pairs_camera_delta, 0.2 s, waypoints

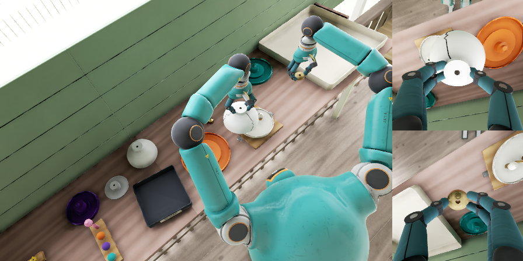R 444 -241 1110, 15 53 83, -96 29 -1, 33, tips 0 -25 145, 12 25 147, -12 24 146. L 177 -89 1042, 16 53 83, -93 35 -5, 39, tips 0 28 145, 12 -28 147, -12 -28 146. Base. Camera 2051, -16 -54 -83

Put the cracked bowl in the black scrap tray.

R: position x=+1 y=+0 z=-1 rotation rx=-0.2 ry=+0.3 rz=-0.2 grip=-14 thumb thumb_x=+0 thumb_y=+10 thumb_z=-3 index index_x=+0 index_y=-9 index_z=-2 middle middle_x=+0 middle_y=-8 middle_z=-2 | L: position x=-42 y=+33 z=-6 rotation rx=-0.5 ry=+0.3 rz=-0.1 grip=-14 thumb thumb_x=+0 thumb_y=-16 thumb_z=-5 index index_x=+0 index_y=+14 index_z=-3 middle middle_x=+0 middle_y=+13 middle_z=-3 | base forward=+0 left=+0 turn_left=+0.0
